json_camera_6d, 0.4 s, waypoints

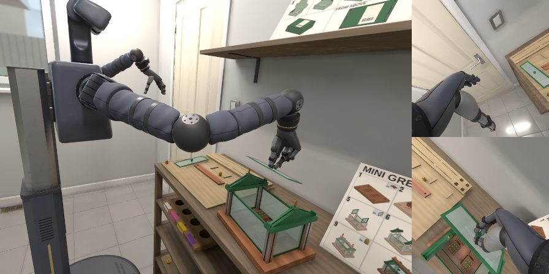R 229 91 710, -39 92 9, 67 21 71, 5, tips 15 36 124, 24 55 125, 6 58 125, -10 43 56, -22 42 50. L -304 -267 1243, -8 96 26, -79 10 -60, 96, tips 15 12 123, 21 -106 124, 4 -106 125, -13 -107 122, -28 -104 102. Base. Camera 484, 8 -96 -26
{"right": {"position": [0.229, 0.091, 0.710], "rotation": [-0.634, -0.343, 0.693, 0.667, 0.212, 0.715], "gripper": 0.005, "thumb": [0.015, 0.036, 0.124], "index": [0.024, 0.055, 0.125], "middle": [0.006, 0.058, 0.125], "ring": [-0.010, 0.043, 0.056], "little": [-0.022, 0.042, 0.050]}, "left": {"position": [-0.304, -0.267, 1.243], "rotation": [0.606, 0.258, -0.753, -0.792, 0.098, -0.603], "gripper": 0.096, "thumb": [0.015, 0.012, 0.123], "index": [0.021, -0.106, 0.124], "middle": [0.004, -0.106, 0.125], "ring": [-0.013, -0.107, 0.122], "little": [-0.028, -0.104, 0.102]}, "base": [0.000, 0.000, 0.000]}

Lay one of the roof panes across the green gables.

{"right": {"position": [0.243, 0.137, 0.665], "rotation": [-0.601, -0.353, 0.717, 0.664, 0.277, 0.694], "gripper": 0.000, "thumb": [0.017, 0.049, 0.120], "index": [0.022, 0.049, 0.122], "middle": [0.006, 0.052, 0.122], "ring": [-0.010, 0.044, 0.055], "little": [-0.021, 0.042, 0.051]}, "left": {"position": [-0.304, -0.267, 1.243], "rotation": [0.605, 0.258, -0.753, -0.792, 0.098, -0.603], "gripper": 0.096, "thumb": [0.015, 0.012, 0.123], "index": [0.021, -0.106, 0.124], "middle": [0.004, -0.106, 0.125], "ring": [-0.013, -0.107, 0.122], "little": [-0.028, -0.104, 0.102]}, "base": [0.000, 0.000, 0.000]}
